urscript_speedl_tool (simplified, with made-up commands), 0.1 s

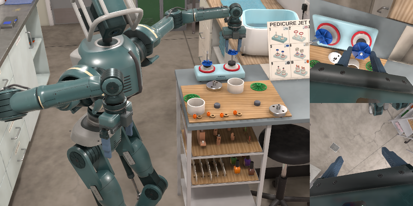R -137 749 979, 0 100 0, 46 0 89, 110. L 364 892 1914, 0 100 0, 100 0 5, 51. Base. Camera 1040, -2 53 85, 100 4 0

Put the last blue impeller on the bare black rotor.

right: speedl(in_tool([0.000, 0.000, 0.000, 0.00, 0.00, 0.00]), a=5)
right: rq_move(0)
left: speedl(in_tool([-0.001, 0.001, 0.154, 0.00, 0.00, 0.00]), a=5)
left: rq_move(148)
set_base([0.000, 0.000, 0.00])
